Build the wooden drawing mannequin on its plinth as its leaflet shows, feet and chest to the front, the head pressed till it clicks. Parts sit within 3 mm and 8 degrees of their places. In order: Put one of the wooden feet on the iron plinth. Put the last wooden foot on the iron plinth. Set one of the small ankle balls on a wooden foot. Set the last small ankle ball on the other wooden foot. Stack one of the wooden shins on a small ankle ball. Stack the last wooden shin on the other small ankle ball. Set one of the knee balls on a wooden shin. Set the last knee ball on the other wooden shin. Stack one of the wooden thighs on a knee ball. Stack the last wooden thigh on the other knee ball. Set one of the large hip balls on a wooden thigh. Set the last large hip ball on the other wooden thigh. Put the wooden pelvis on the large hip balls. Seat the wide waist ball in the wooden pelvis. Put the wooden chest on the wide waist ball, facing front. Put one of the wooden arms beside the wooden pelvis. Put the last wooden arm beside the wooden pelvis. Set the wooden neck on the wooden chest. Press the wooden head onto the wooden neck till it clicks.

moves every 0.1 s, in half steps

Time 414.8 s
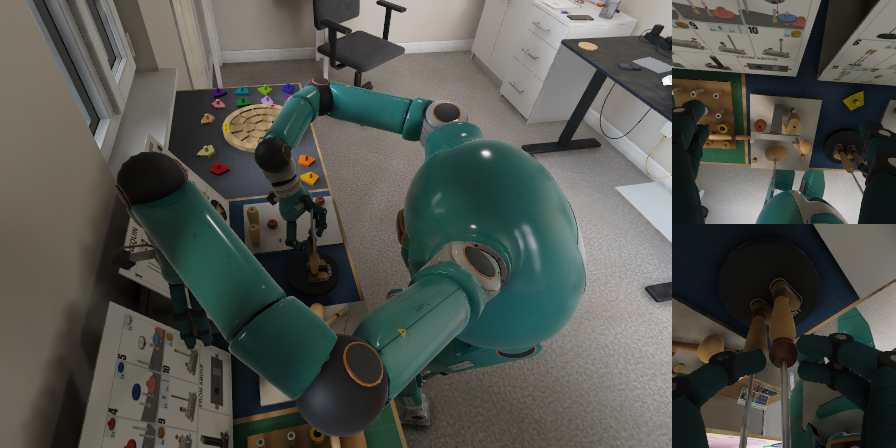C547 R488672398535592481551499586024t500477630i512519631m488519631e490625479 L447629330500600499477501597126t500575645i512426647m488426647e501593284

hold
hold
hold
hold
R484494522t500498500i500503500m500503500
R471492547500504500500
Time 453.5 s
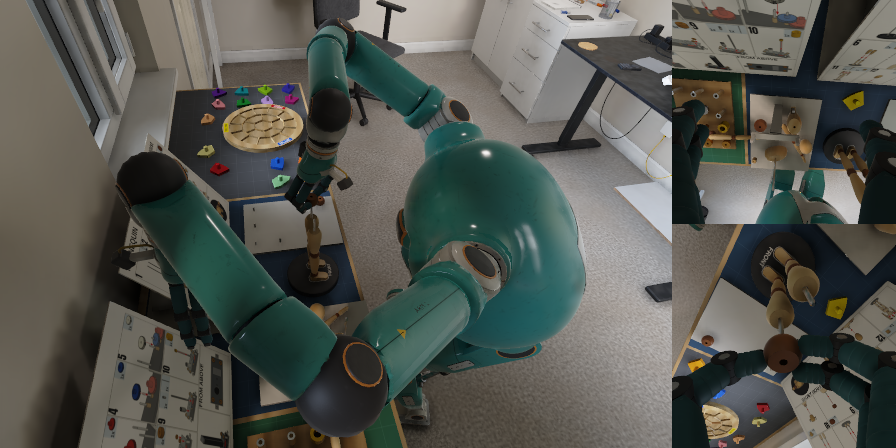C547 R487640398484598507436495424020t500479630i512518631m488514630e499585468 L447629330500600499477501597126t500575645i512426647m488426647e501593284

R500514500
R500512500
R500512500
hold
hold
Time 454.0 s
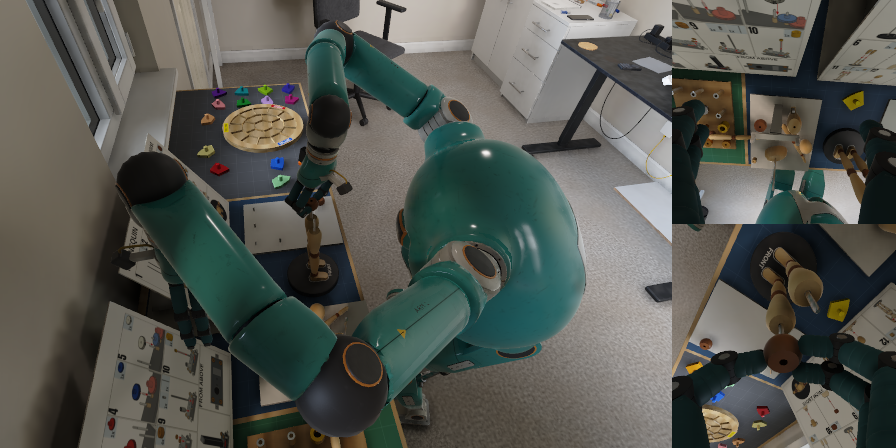C547 R487643398484598507436495424020t500479630i512518631m488514630e498587468 L447629330500600499477501597126t500575645i512426647m488426647e501593284

hold
R500516500
R500532500
R500532500
R500526500
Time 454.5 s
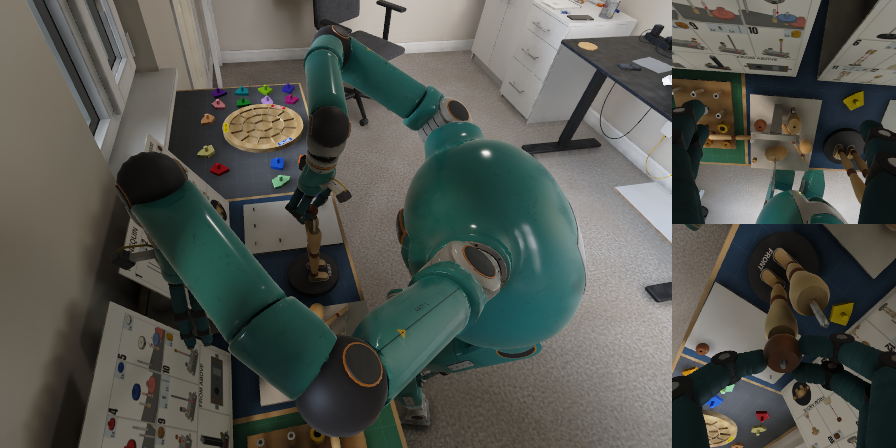C547 R487649398484598507436495424020t500479630i512518631m488514630e497589468 L447629330500600499477501597126t500575645i512426647m488426647e501593284

R500516500
R500510500
hold
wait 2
Rt500502499i500497499m500499500
Rt500501500i500499500m500499500
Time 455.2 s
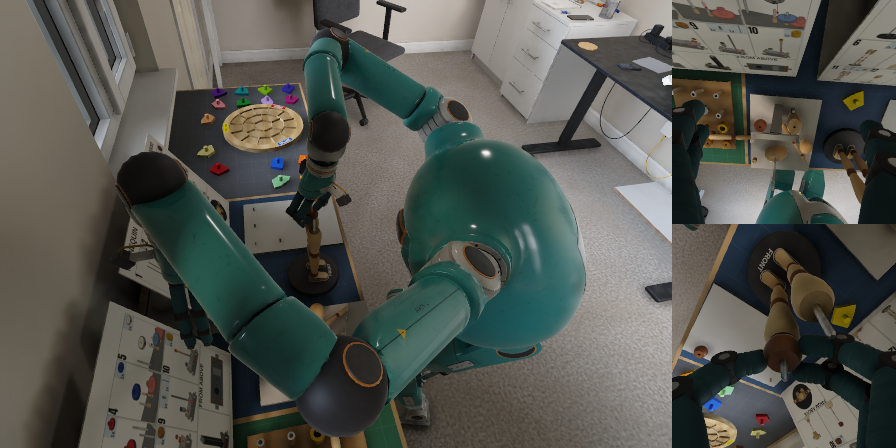C547 R487651398484598507436495424020t500479630i512518631m488514630e496591468 L447629330500600499477501597126t500575645i512426647m488426647e501593284

Rt500498500i500502500m500502500
Rt500497500i500503500m500503500
Rt500496500i500504500m500505500
Rt500496500i500504500
Rt500499500i500502500m500506501
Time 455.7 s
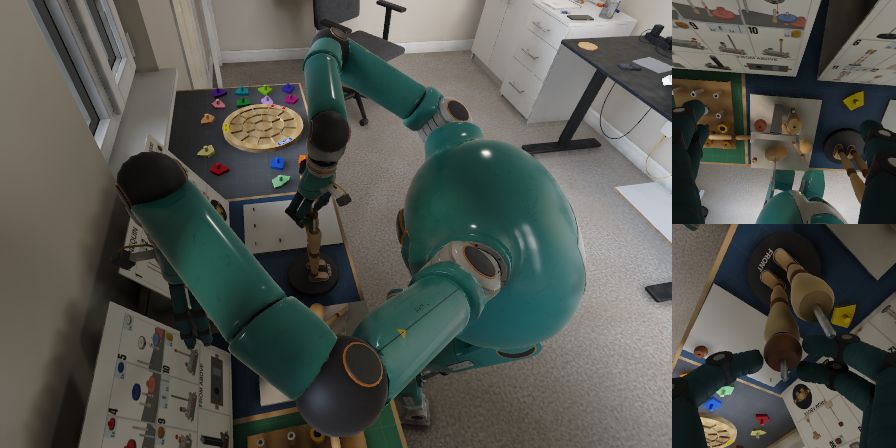C547 R487651398484598507436495424028t500475630i512522631m488518630e496591468 L447629330500600499477501597126t500575645i512426647m488426647e501593284

hold
Rm500504501
Rt500501500i500500499
hold
Rm500501500
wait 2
R495476510t500496500i500504500m500505500e510486511
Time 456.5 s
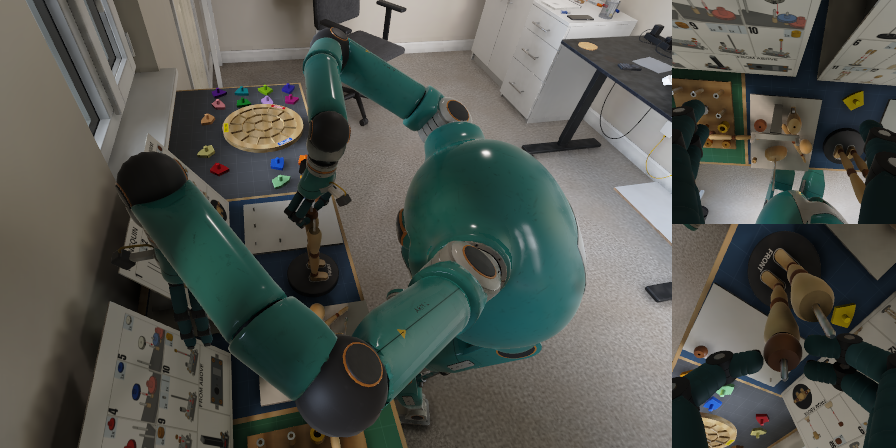C547 R487651398484598507436495424031t500475630i512523630m488523631e496591468 L447629330500600499477501597126t500575645i512426647m488426647e501593284

R489456525500494500500e516482529
R477466552500470500500i500504500e518498560
R466490575502448499500
R469510578502440499500
R478522573502438499500
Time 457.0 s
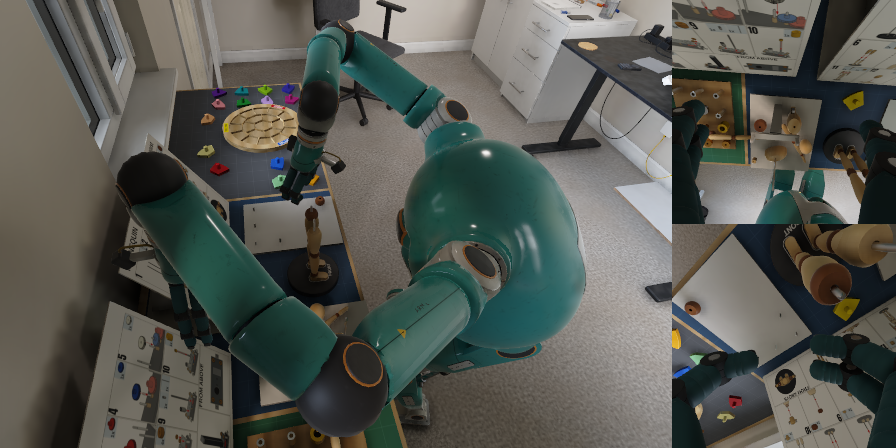C547 R480645413482598502464495407039t500472630i512527630m488528631e501593485 L447629330500600499477501597126t500575645i512426647m488426647e501593284

R486528566502436499500
R492530559503436501500
R497534556503436501500e532534565
R502536552502436499500e537528561
R506538549500436500500
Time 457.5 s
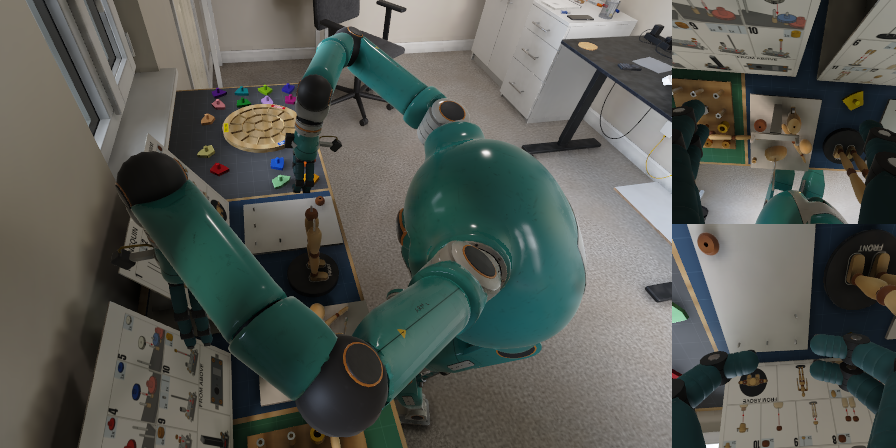C547 R478654430483598493524497403039t500472630i512528630m488528631e509603505 L447629330500600499477501597126t500575645i512426647m488426647e501593284

R507540546501436502500
R511542545501436502500
R512544542501438502500
R516546541501436502500
R518548542501436502500
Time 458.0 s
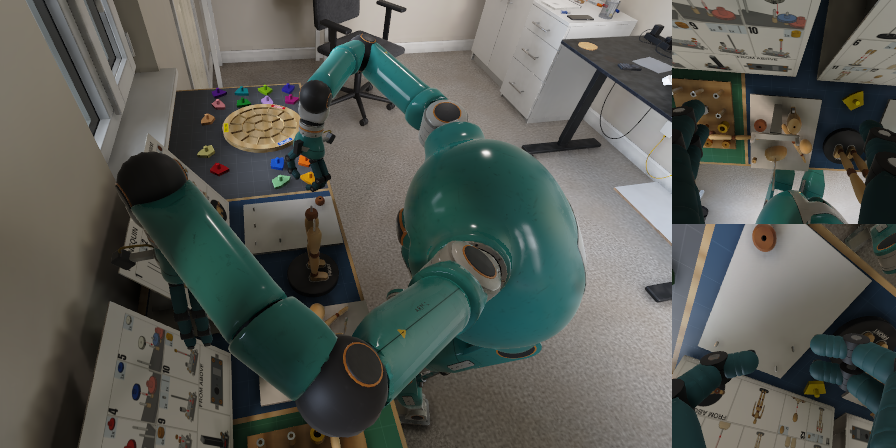C547 R481666442488598484575498434039t500472630i512528630m488528631e520613518 L447629330500600499477501597126t500575645i512426647m488426647e501593284

R520550542500438500500
R524554541498436501500e543514528
R528562539499436503500
R530566541499440503500
R527562537498456501500
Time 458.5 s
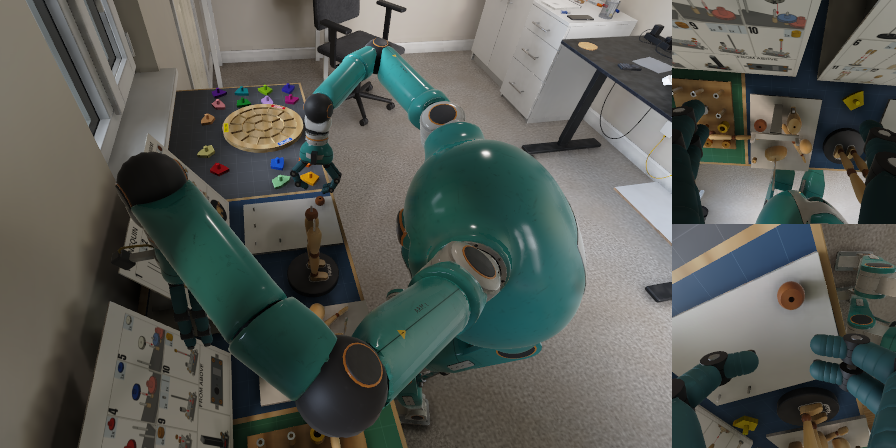C547 R488683453498598479599500488039t500472630i512528630m488528631e532618526 L447629330500600499477501597126t500575645i512426647m488426647e501594284

R523554530500474500500
R512532517501488502500
R503510503500496500500
hold
hold
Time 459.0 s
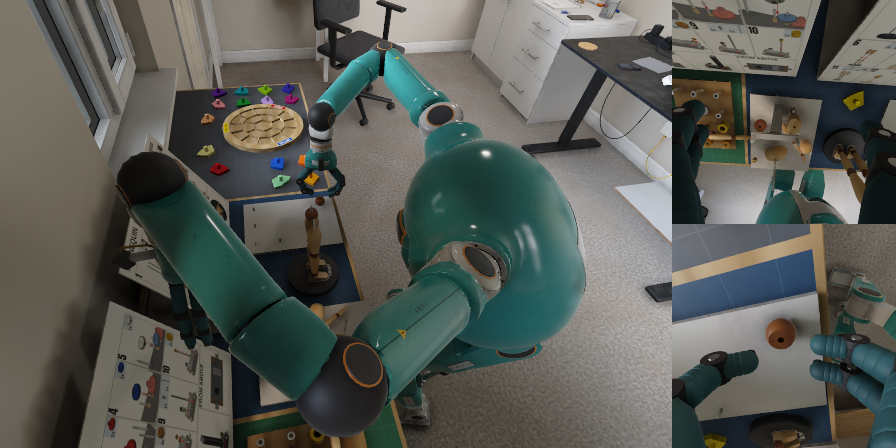C547 R491690458500598479600500501039t500472630i512528630m488528631e536621528 L447629330500600499477501597126t500575645i512426647m488426647e501594284

R496510501
R494522502
R497530499
R499530496
R499520498
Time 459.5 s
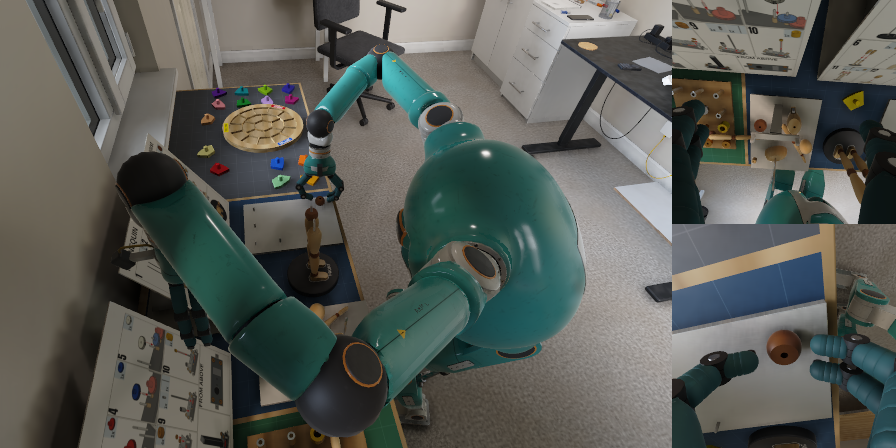C547 R491696457501598479600500501039t500472630i512528630m488528631e534624528 L447629330500600499477501597126t500575645i512426647m488426647e501594284

R500510500
R500508500
R499506498
R499504498
hold
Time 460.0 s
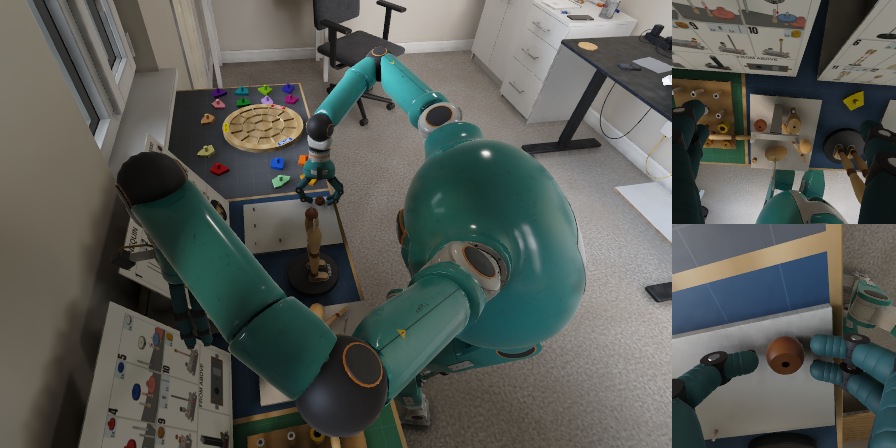C547 R491698457500598479600500501039t500472630i512528630m488528631e533625528 L447629330500600499477501597126t500575645i512426647m488426647e501594284

hold
hold
Rt500508500i500495500m500495500
hold
Rt500506500i500495500m500495500
Ri500495500m500495500
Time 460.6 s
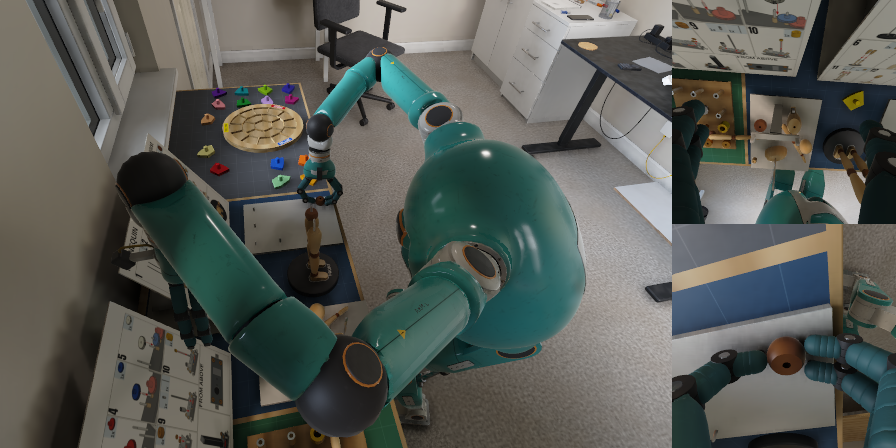C547 R491698457500598479600500500027t500479630i512523630m488523631e533625528 L447629330500600499477501597126t500575645i512426647m488426647e501594284

Ri500495500m500495500
Rt500501500i500495500m500495500
Rt500502500i500495500m500495500
Rt500498500i500501500m500494500
Rt500500499i500499499m500499499
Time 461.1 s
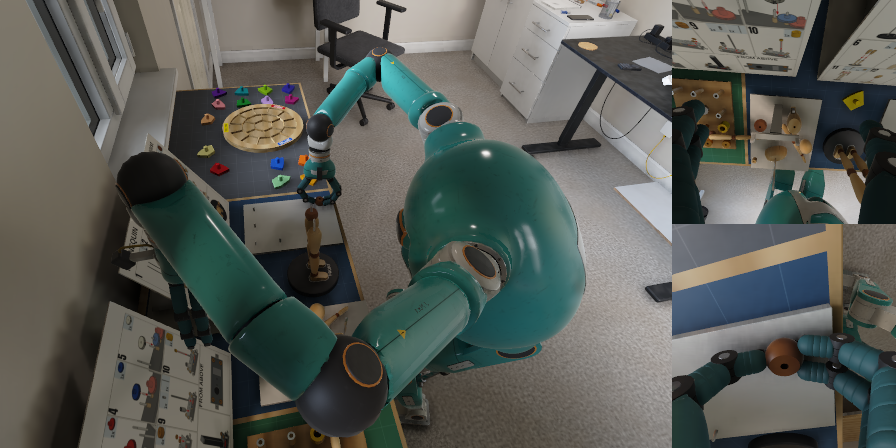C547 R491698457500598479600500500023t500478630i512519631m488517632e533625528 L447629330500600499477501597126t500575645i512426647m488426647e501594284

Rt500502498i500498499m500499498
Ri500498499
Rm500499500
Ri500498500m500499500
hold
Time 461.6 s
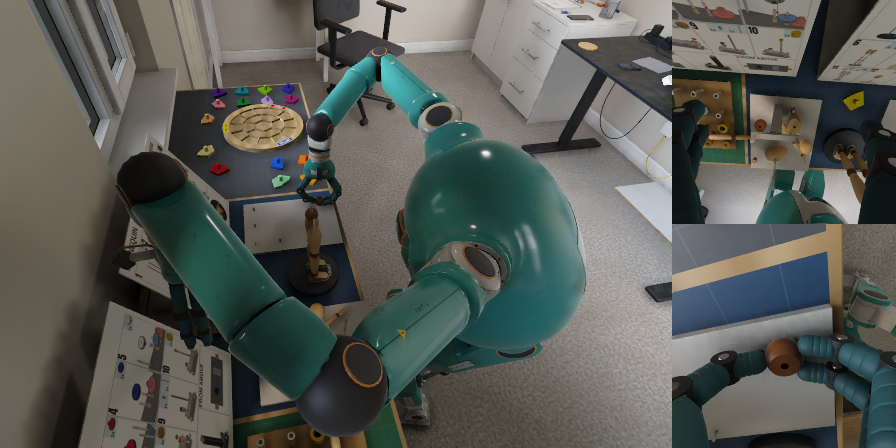C547 R491698457500598479600500500022t500479629i512518630m488517631e533625528 L447629330500600499477501597126t500575645i512426647m488426647e501594284

hold
R500488500t500503499i500497499m500498499
R499472498
R500442487500502500500
R499414471500506500500e488464489 Le498500501
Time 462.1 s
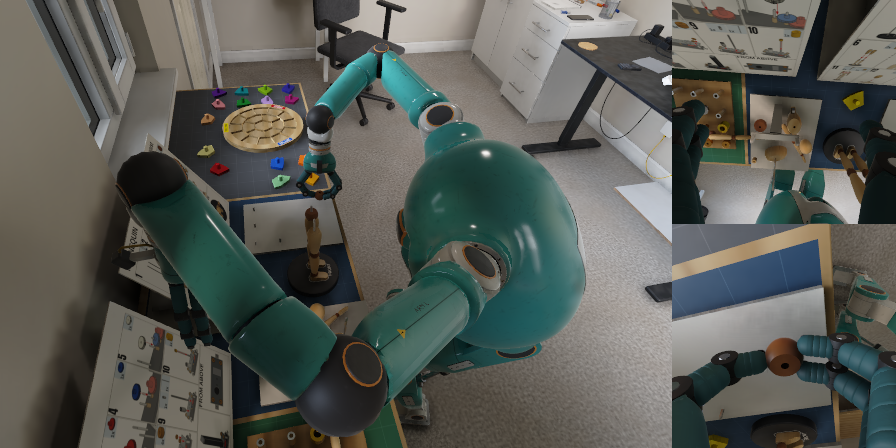C547 R491689455500598479600500499021t500479629i512518631m488517630e534622528 L447629330500600499477501597126t500575645i512426647m488426647e501594284

R498394448502516499500
R499384427501526497500
R499384414501534497500i500496498m500498499
R498388406503538497500e421448433
R498396398501540497500e421442421
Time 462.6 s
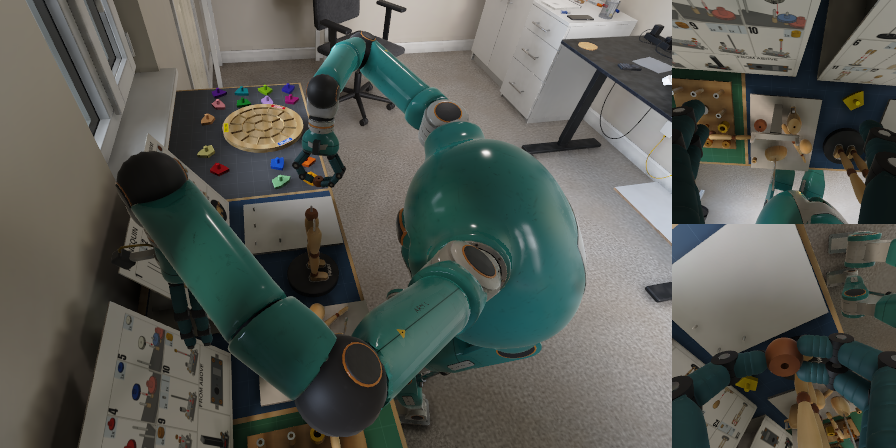C547 R490657432495598481596499470021t500479629i512518630m488517630e518610516 L447629330500600499477501597126t500575645i512426647m488426647e501593284

R498402391501540497500e426434404
R498410385499540496500e435432393
R498422379499538498500e445436385
R498442379499532498500e455446382
R498462385499526498500e467458387
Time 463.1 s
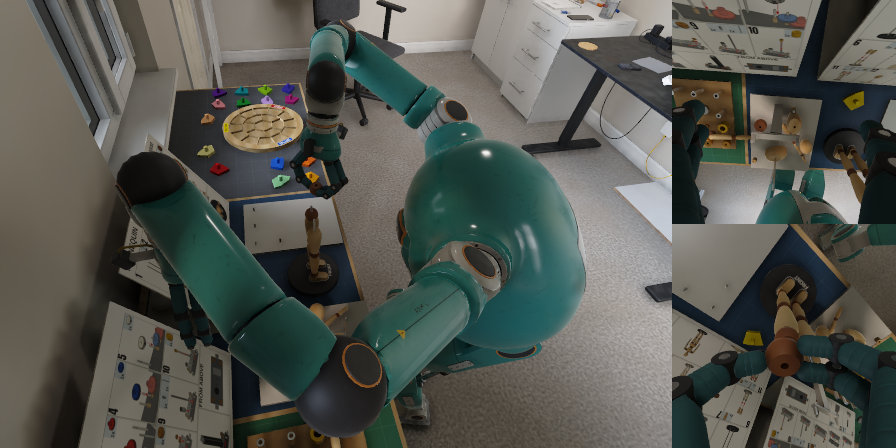C547 R490636399492598483580496440021t500479629i512518630m488517630e501593486 L447629330500600499477501597126t500575645i512426647m488426647e501594284

R498482406498516501500e478474406
R498500431498508501500e488486437
R499504465e494496468
hold
R500500500
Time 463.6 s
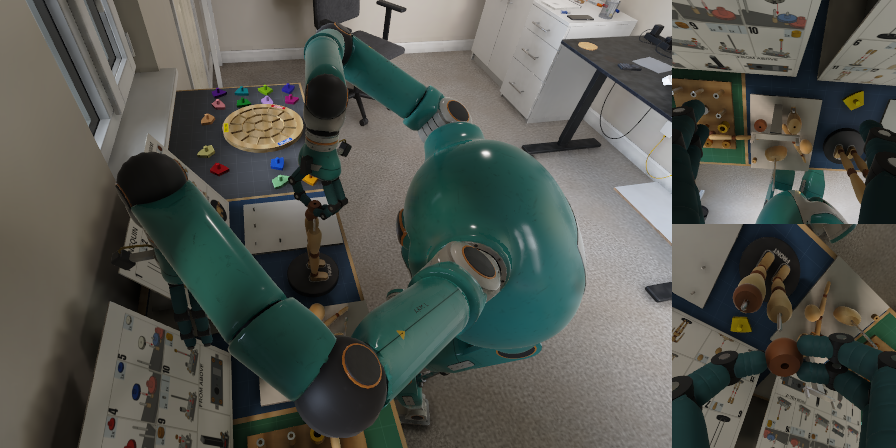C547 R490635387492598483576496436021t500479629i512518630m488517630e498589470 L447629330500600499477501597126t500575645i512426647m488426647e501594284

hold
R500502500
R499510503499500498500
R499520503499500496500
R499524503499500496500
R498522501
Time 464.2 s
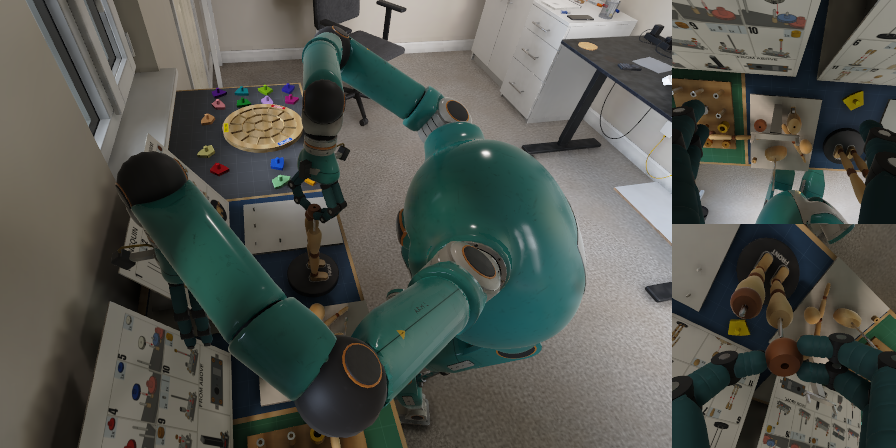C547 R489639387493598482576494436021t500479629i512518630m488517630e497591471 L447629330500600499477501597126t500575645i512426647m488426647e501594284

R500518500
R500514500
R500512500
R500512500
hold
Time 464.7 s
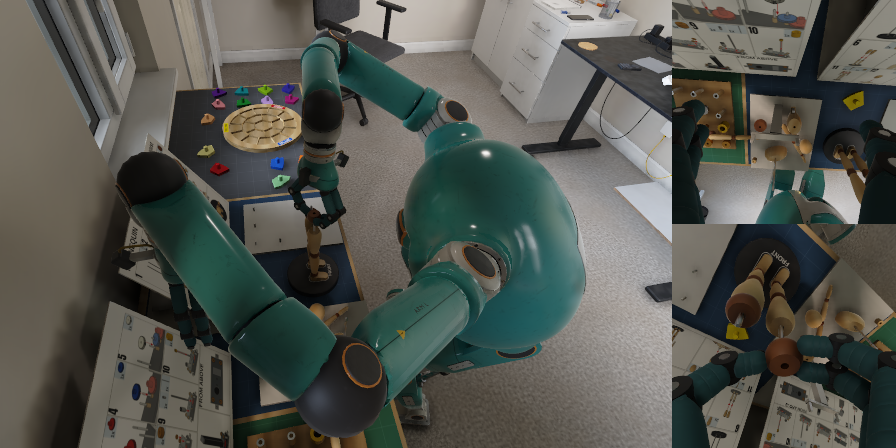C547 R489643387494598482576493436021t500479629i512518630m488517630e496593471 L447629330500600499477501597126t500575645i512426647m488426647e501594284

hold
hold
R500516500
R500532500
R500534500
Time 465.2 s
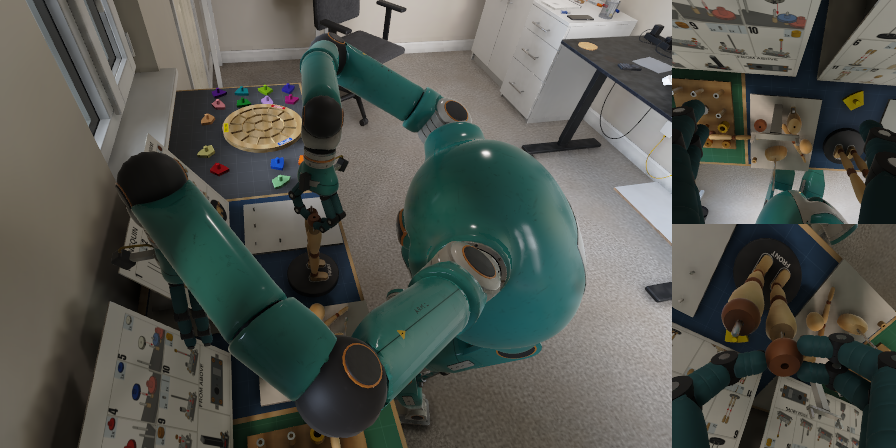C547 R489646387494598482576493436021t500479629i512518630m488517630e495595471 L447629330500600499477501597126t500575645i512426647m488426647e501594284

R500526500
R503516501e499502504
R500508500e501498502
R500504500
R500502500
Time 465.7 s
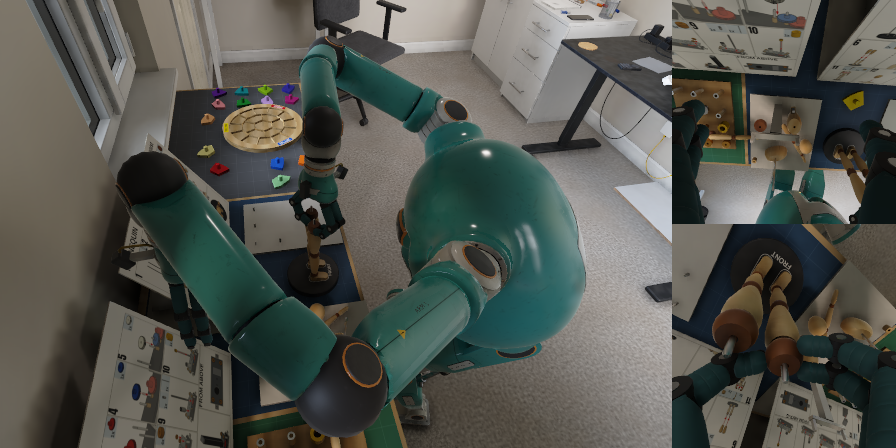C547 R489651387493598482576494436021t500479629i512518630m488517630e494597472 L447629330500600499477501597126t500575645i512426647m488426647e501594284

hold
Rt500503500i500496498m500499501
Rt500502500i500497498m500499500
Rt500501500i500499500
Rt500499499i500501500m500501499
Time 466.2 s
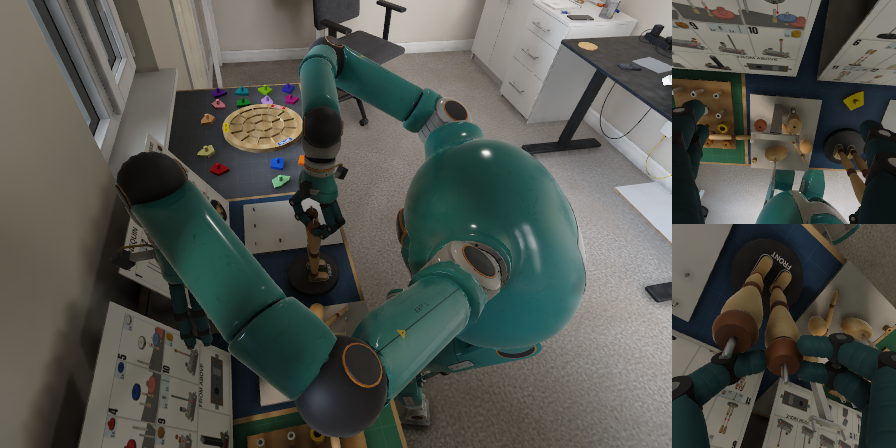C547 R489651387493598482576494436021t500479630i512518630m488517631e494597472 L447629330500600499477501597126t500575645i512426647m488426647e501594284

Rt500498499i500502500m500502499
Rt500497500i500504500m500504500
Rt500496500i500504500m500505500
Rt500498500i500504500m500505500
hold
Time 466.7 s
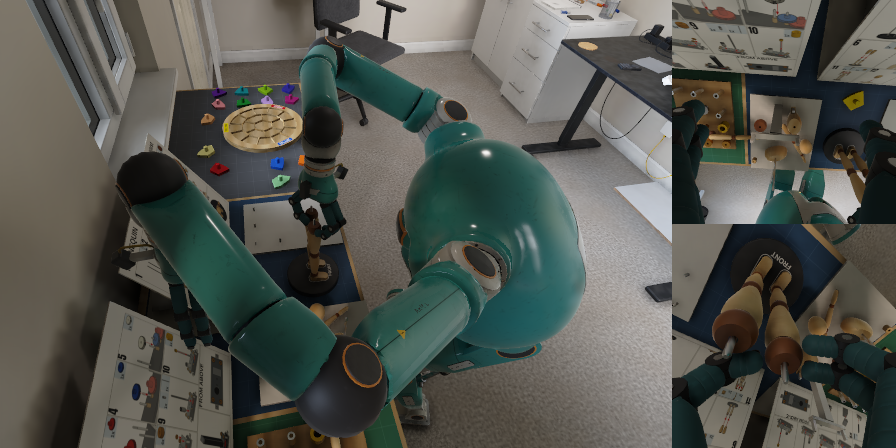C547 R489650387493598482576493436030t500475629i512522631m488522630e494597472 L447629330500600499477501597126t500575645i512426647m488426647e501594284

Rm500502500
Ri500501500
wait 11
R501486502 Lt500496500i500504500m500504500
R501468502 Lt500488500i500512500m500512500
R503446503 Lt500488500i500512500m500512500
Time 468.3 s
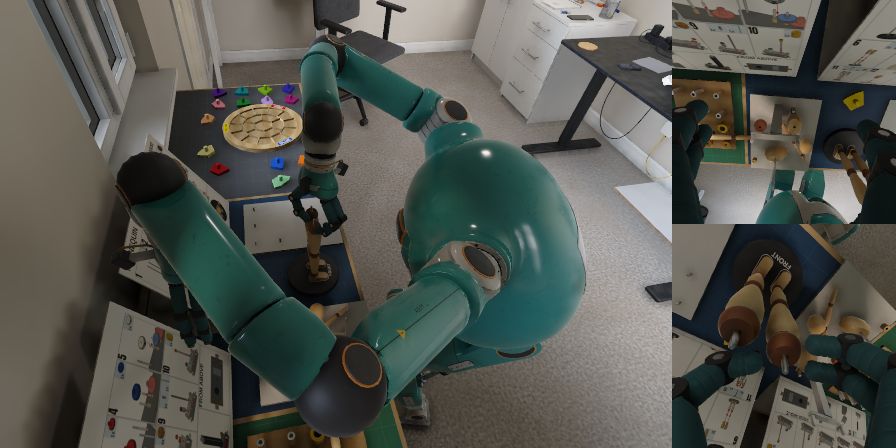C547 R489647388493598482576493436032t500475629i512524631m488523630e495595472 L447629330500600499477501597123t500570646i512431647m488431647e501594284

R506430504 Lt500490500i500511500m500511500
R504418505e521458499 Lt500493500i500511500m500511500
R501420508 Lt500494500i500511500m500511500
R486450521502506499500 Lt500494500i500511500m500511500
R471484539502510499500 Lt500494500i500511499m500511499
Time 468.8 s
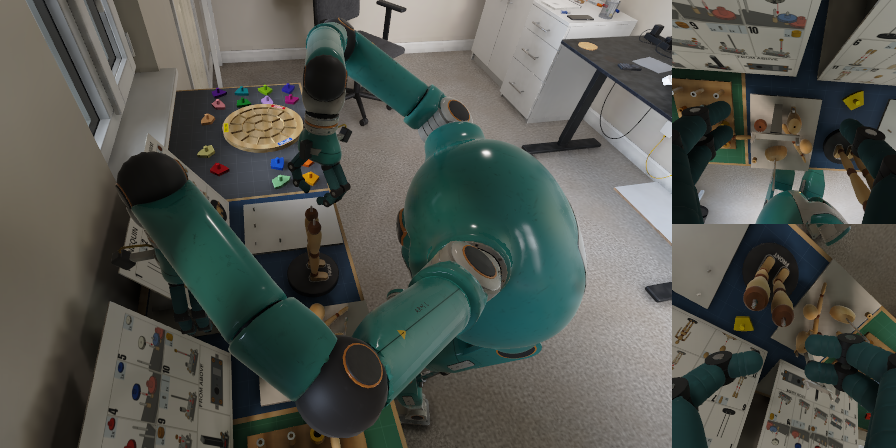C547 R489628390493598483575493434032t500475629i512524631m488523630e500587473 L448629330500600499477501597091t500557646i512449647m488449647e501594284

R459500556500514500500 Lt500493499i500511494m500511494
R456502565500516500500 Lt500492500i500512490m500512490
R456500576500518500500e519510559 Lt500491499i500506493m500506493
R454500585500518500500e525510563 Lt500491495i500504493m500504493
R457500594500520500500e528514566 Lt500491492i500503495m500503495
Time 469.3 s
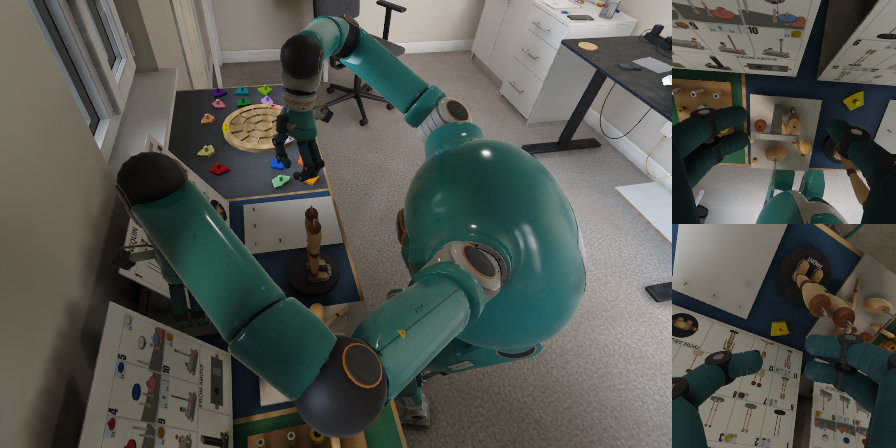C547 R477628410491598483564493424032t500475629i512524631m488523630e504590488 L447629330500600499477501597065t500545644i512463638m488463638e501594284

R459500604500522500500e535514568 Lt500492491
R464500609500524500500 Lt500495493
R471500615502524499500 Lt500497495
R479498616503524501500 Lt500498497
R486500618501524502500e556514562 Lt500499502i500503499m500503499
